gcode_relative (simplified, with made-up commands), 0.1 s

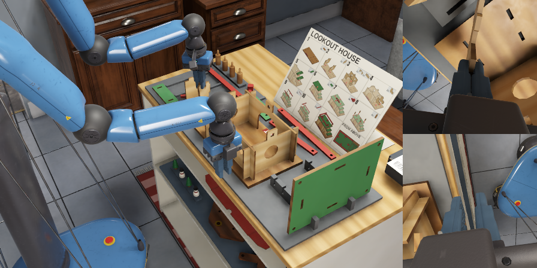R 571 -116 146, 0 0 -100, -84 -54 0, 17. L 496 302 154, 6 0 -100, 96 -27 5, 5. Base. Camera 578 -1037 1063, -5 76 -65, 100 3 -5

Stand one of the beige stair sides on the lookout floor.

T2 G91 G1 X1.3 Y-5.0 Z0.3 A-0.2 B-0.4 C4.0 S0.1
